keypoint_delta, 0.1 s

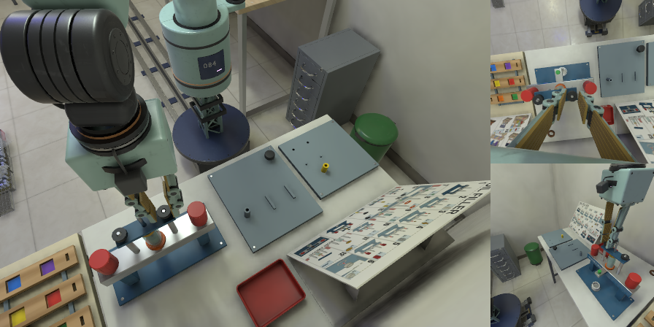R -162 510 236, 0 100 0, 96 0 27, 33. Base. Camera 764, 0 83 56, 100 0 0

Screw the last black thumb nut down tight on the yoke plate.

R500501500504500491496500509
